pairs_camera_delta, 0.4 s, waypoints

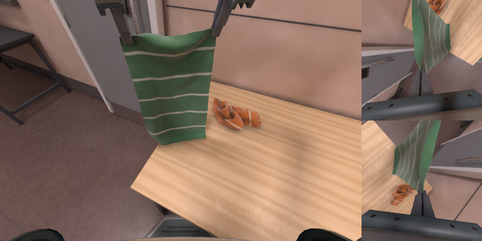R 104 -268 438, -8 24 97, -21 -95 22, 3. L -148 -229 401, -9 24 97, 20 95 -22, 4. Base. Head 0 50. Camera 1434, 0 -64 -77

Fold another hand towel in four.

R: position x=+5 y=-20 z=-54 rotation rx=+5.5 ry=+4.4 rz=+7.0 grip=-1 | L: position x=-4 y=-46 z=-31 rotation rx=+6.0 ry=+4.3 rz=+6.9 grip=-4 | base forward=+0 left=+0 turn_left=+0.0
